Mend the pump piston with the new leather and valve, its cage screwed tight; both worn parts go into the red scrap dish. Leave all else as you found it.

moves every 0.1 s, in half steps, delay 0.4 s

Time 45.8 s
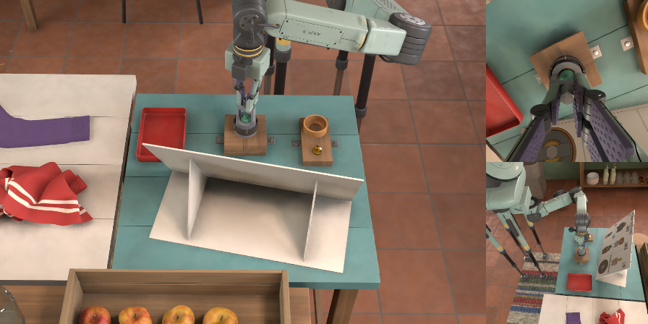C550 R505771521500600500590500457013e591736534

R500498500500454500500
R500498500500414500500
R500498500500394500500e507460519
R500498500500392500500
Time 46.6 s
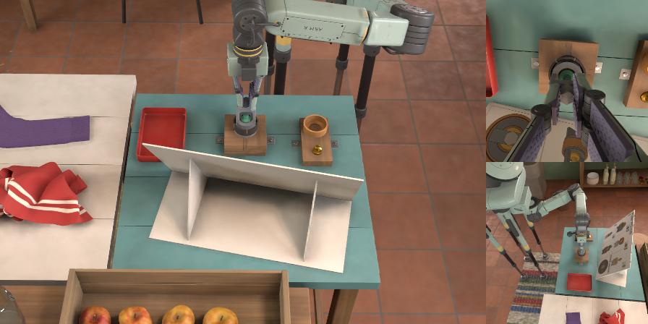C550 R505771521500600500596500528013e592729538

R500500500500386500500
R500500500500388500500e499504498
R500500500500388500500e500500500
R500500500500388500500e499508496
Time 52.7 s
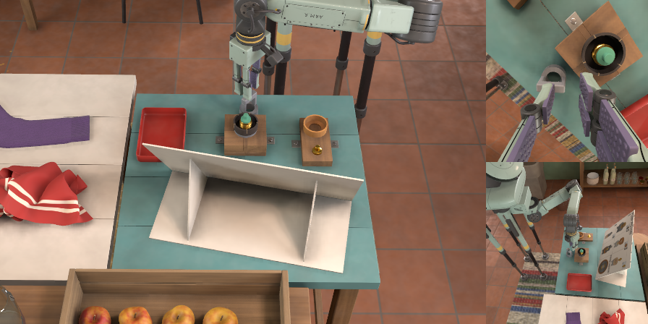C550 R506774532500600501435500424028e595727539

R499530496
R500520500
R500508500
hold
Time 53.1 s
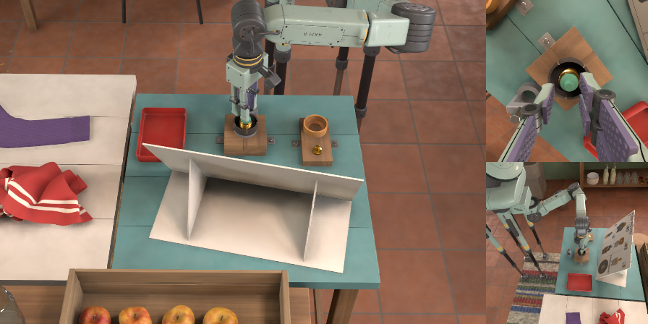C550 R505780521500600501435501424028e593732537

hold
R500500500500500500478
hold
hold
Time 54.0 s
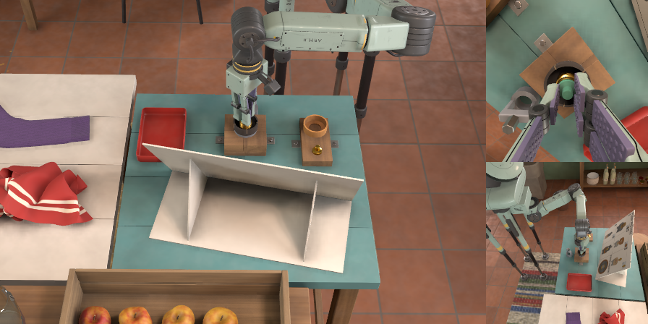C550 R505782521500600500435500424010e594732536

R500494500500500500497
R500482500
R498468501
R493458502
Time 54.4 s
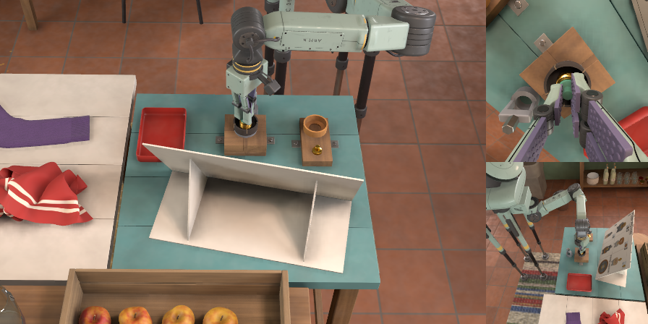C550 R505782521500600500435500424009e594732536

R475462507
R448474514
R421484523
R407494527e415498492
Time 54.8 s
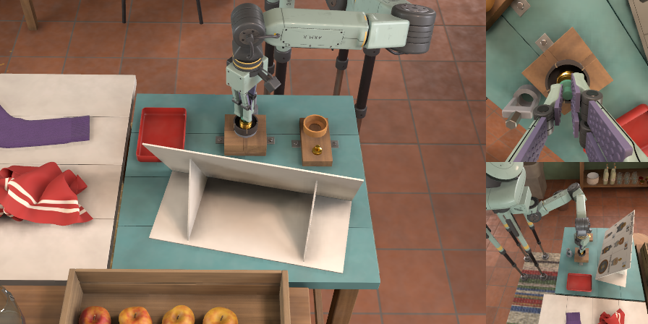C550 R505777522500600500435500424009e592730537

R400498529
R398502529
R400506529
R400514529
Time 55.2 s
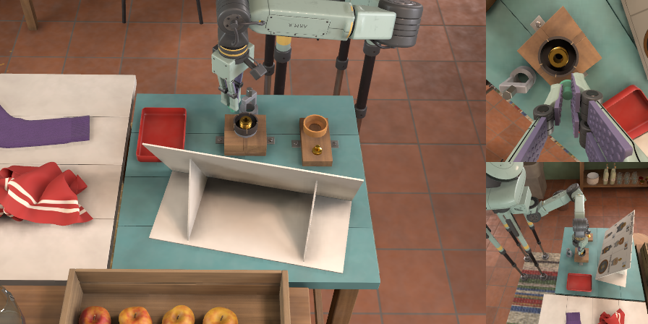C550 R493772525501600500435501424009e578727536

R407528527
R421546523
R441556516
R469556508
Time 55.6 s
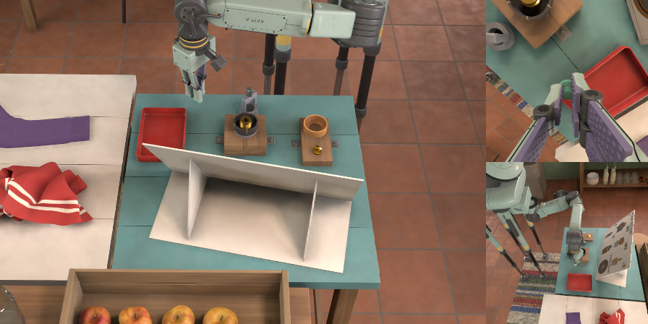C550 R471773531501600501435501424009e557728538

R489538501
R498518501
R499504502499500502500
hold
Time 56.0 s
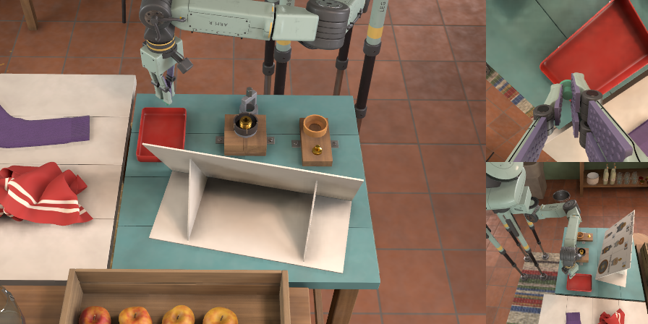C550 R456783536501600500435501424009e545733539

hold
R495510494
R493524490
R494534492
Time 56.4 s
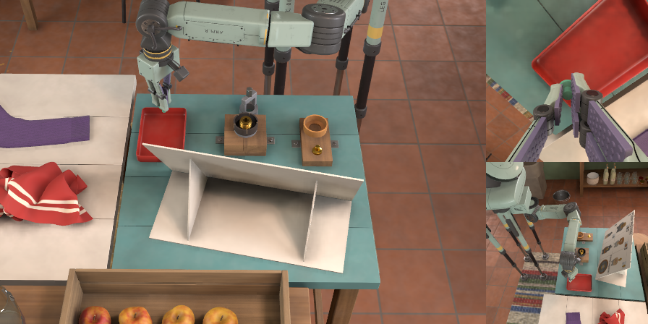C550 R456786536500600500435500424009e546734538

R499536498
R499528502
R500516500
R500508500
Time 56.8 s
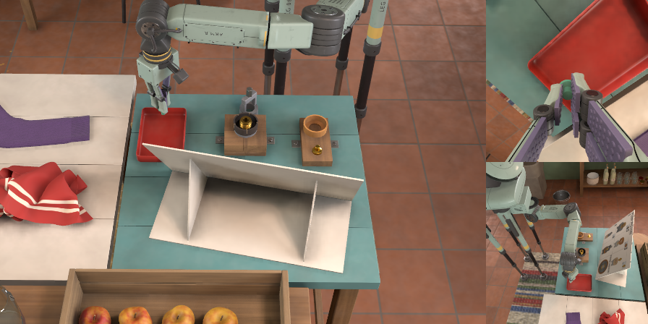C550 R455790534500600500435500424009e545736538

hold
hold
hold
R500500500500500500540
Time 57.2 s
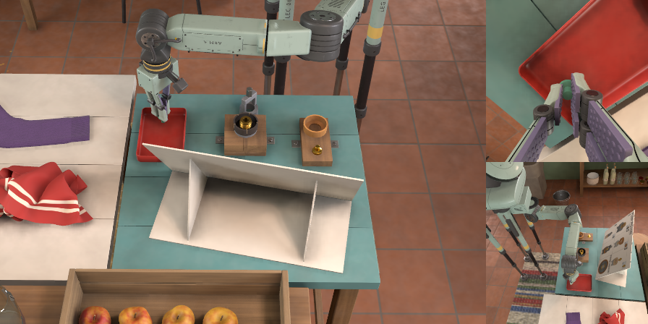C550 R455795535500600500435500424009e545738537

R500500500500500500540
R500500500500500500540
R500500500500500500540
R500500500500500500540
R500500500500500500540
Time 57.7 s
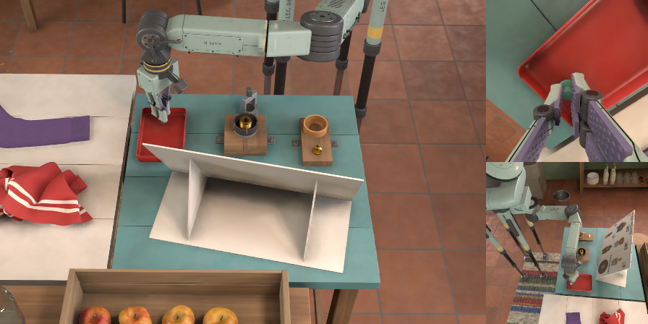C550 R455795535500600500435500424011e545738537

R500500500500500500537
hold
hold
hold
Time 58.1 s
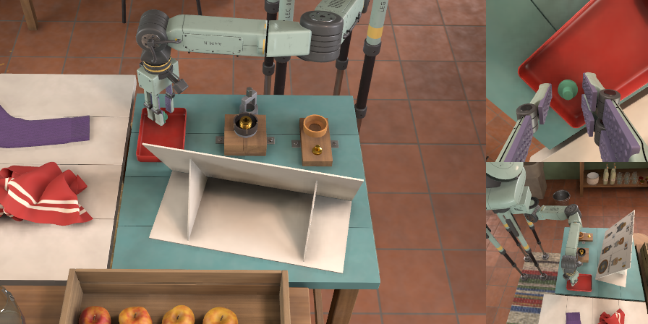C550 R455795535500600500435500424043e545738537

hold
hold
hold
R500498500
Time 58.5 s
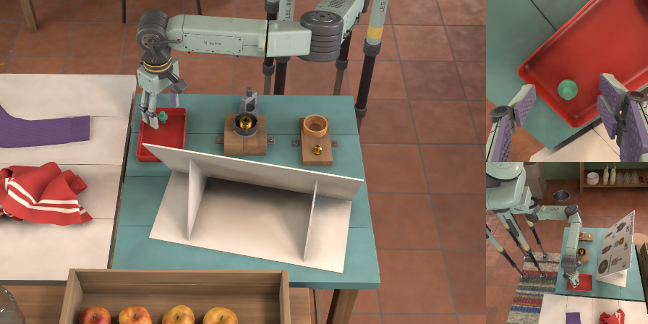C550 R455795535500600500435500424076e545738537

R501486498
R501462498
R513444498
R535434493e531472501
R565444483e561480490
R588460475e585482487
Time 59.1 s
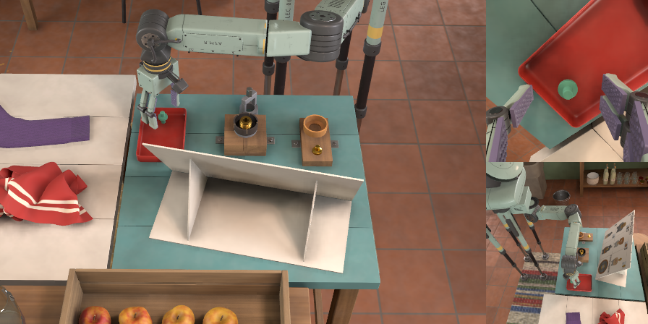C550 R455793534500600500435500424076e545736538

R604478472
R608490471
R610498471
R613502470
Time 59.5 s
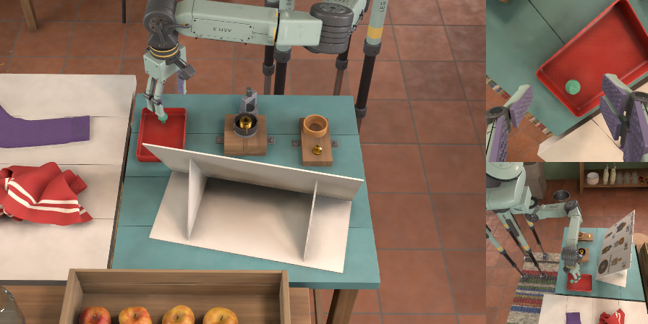C550 R464781532500600500435499424076e557731536

R604508472
R595514475
R570524483
R538540490e536524498
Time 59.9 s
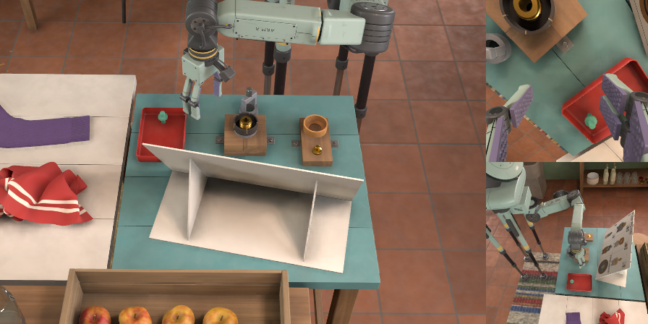C550 R487779526499600499435499424076e579729535

R514548496e515528492
R502540499
R500526500
R500512500
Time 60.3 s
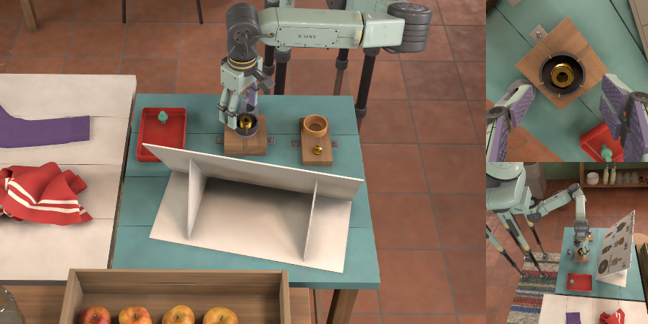C550 R504782522499600500435499424076e594733536

hold
hold
hold
R500500500500500500475
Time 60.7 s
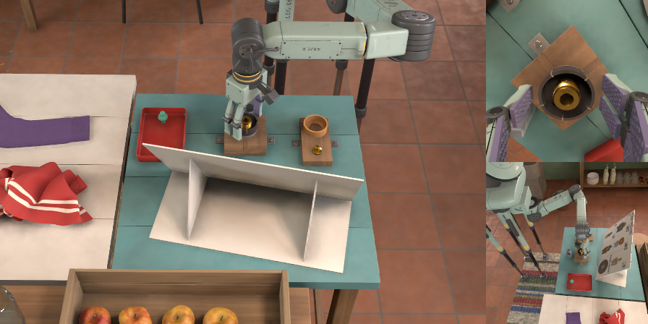C550 R505790521500600500435500424076e594735535

hold
hold
hold
hold
hold
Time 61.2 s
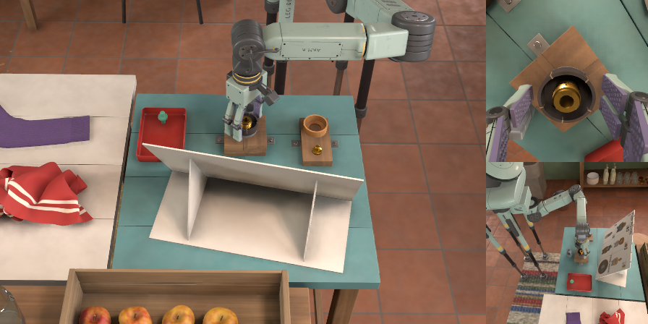C550 R505790521500600500435500424069e594735535

hold
R500500500500500500494
R500492500
R500482500500498500500
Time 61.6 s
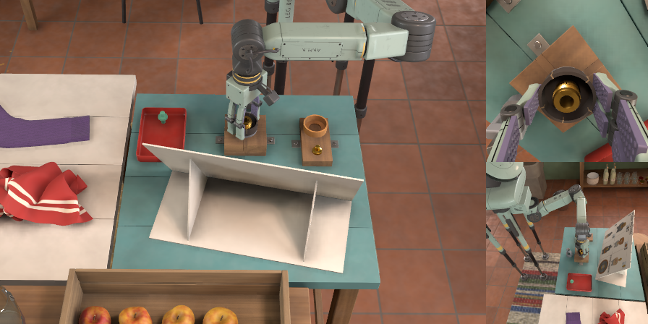C550 R505790521500600500435500424056e594735535

R500466500
R498454501500496500500
R482454499
R457466498500498500500
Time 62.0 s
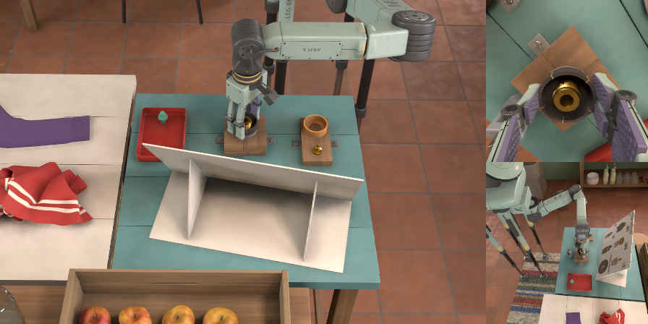C550 R505788521500600500436500424056e594735536

R430482497500498500500
R409492497500496500500
R397496497
R390500498498496501500
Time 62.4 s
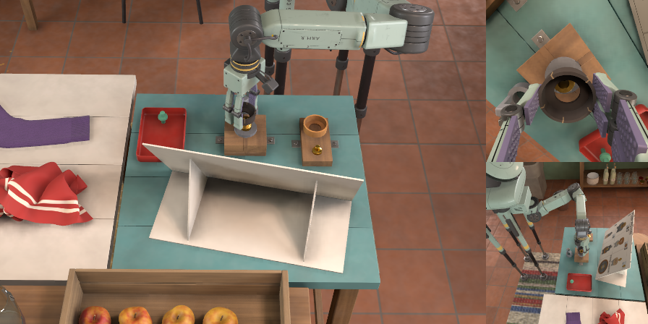C550 R501779521500600500437500422056e589730536

R390506498e391514502
R393514496498496501500
R406530496
R418546497499498502500
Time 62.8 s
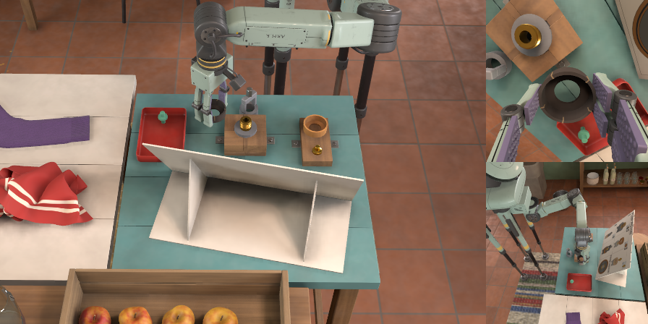C550 R477778520500600500439501420056e569730535

R442556498499498502500
R471554498498496501500
R492542498
R501520498
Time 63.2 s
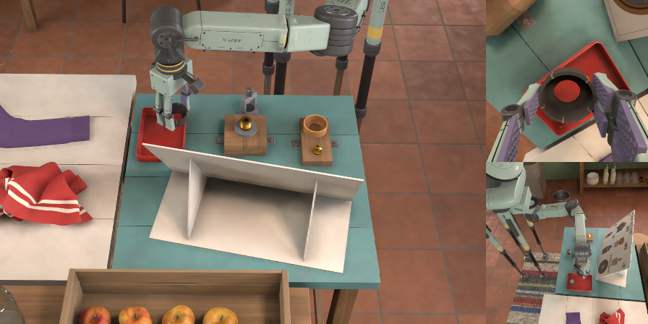C550 R460784520501600501441501420056e548735537

R500506500
hold
hold
R500482500
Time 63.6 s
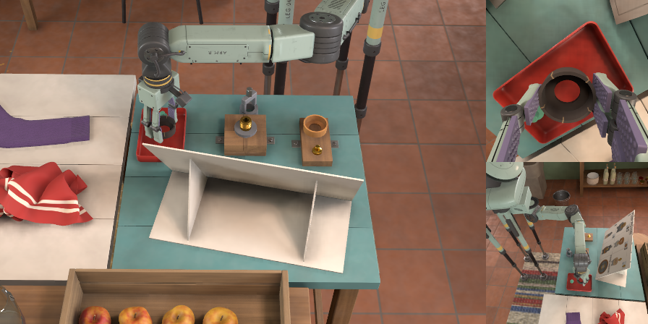C550 R457792520500600500442500419056e545739537

R499468502
R498484506
R496520505
R497550503
R499562502
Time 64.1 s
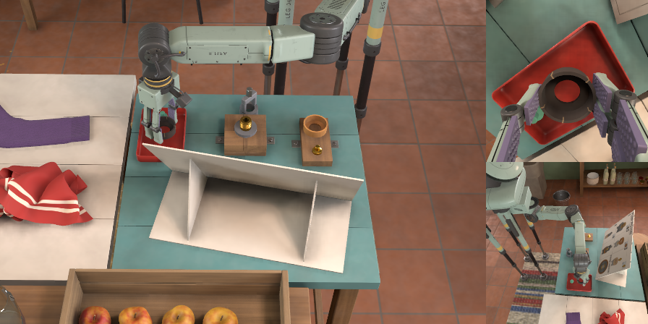C550 R457790520500600500442500418056e545737537

R500548500
R500530500
hold
hold
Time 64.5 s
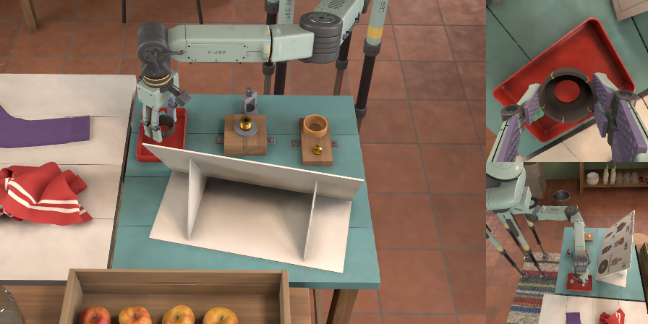C550 R456797521500600500442500419056e545741536

hold
R500500500
R500500500500500500510
R500500500500500500509
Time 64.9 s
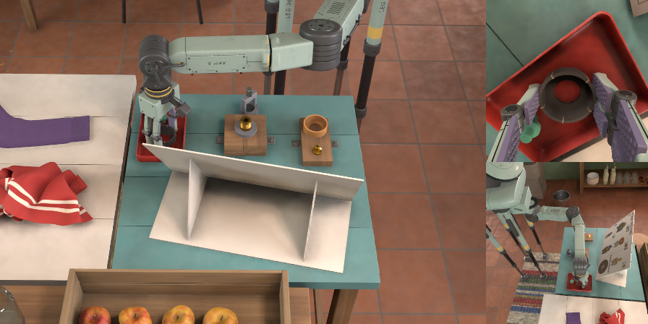C550 R456801521500600500442500419056e545742535

hold
hold
hold
hold
R500496500
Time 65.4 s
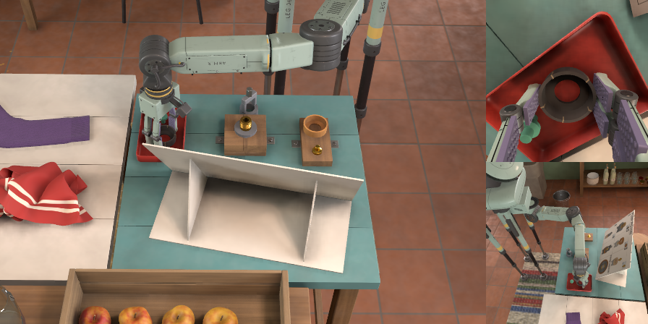C550 R456801521500600500442500419065e545742535

R500476500
R500452500
R506432500
R515422500
R541430503
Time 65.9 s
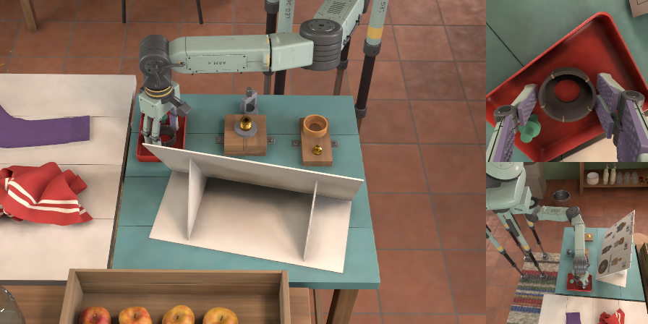C550 R456797521500600500442500419065e545741536

R567444505
R592466506
R604480507e603484488
R609492506e609494492
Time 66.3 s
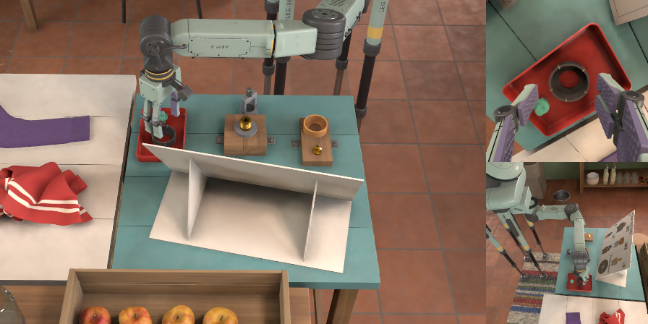C550 R462783521500600499442499419065e549734537

R609498506502500499500
R610500507
R610500509
R610502509
